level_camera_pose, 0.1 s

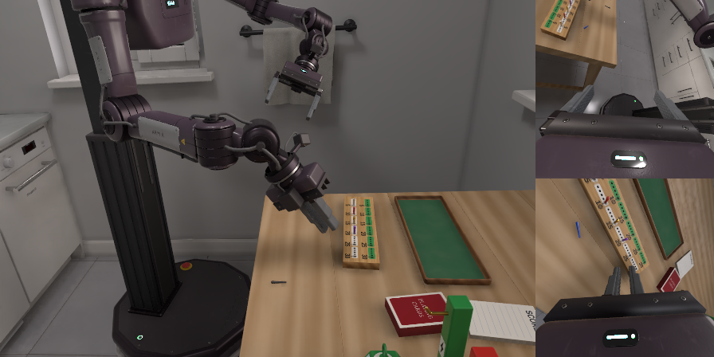R 87 425 664, 56 83 -6, 71 -51 -48, 15. L 38 316 1093, -40 62 -67, -90 -40 17, 110. Camera 489, -3 44 90, 100 6 0
R522606416556583494571449452015 L510579523460562433410460517110

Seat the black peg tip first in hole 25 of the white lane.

R517606413559581495578441479015
